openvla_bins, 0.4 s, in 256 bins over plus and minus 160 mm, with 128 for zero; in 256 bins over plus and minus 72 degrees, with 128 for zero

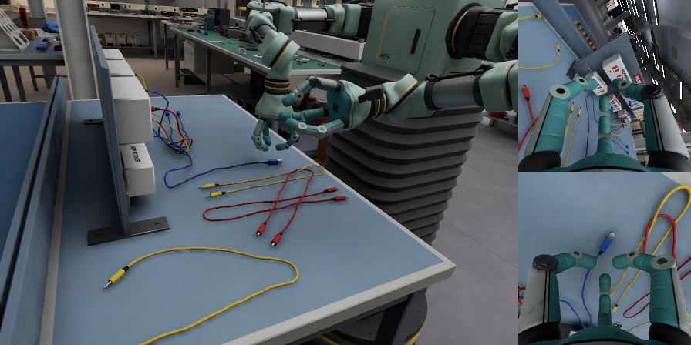R 30 -63 861, -8 89 46, 27 46 -85, 26, tips 0 -21 132, 18 10 132, -18 11 132. L 55 -105 584, -95 17 -25, -3 -87 -49, 26, tips 0 21 147, 18 -11 147, -18 -11 147. Base. Camera 384, 8 -89 -46

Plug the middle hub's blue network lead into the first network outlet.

141 149 146 128 127 128 46 128 128 128 128 128 128 128 128 128 128 128 128 128 128 128 46 128 128 128 128 128 128 128 128 128 128 128 128
